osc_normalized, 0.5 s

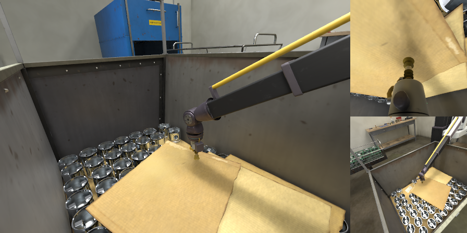R 168 -768 343, 0 9 -100, -96 27 3, 40. Camera 585 -363 783, -56 -73 -38, -78 62 -4

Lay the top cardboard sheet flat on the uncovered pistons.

[0.007, 0.004, -0.078, 0.000, 0.000, 0.000, 1.00]
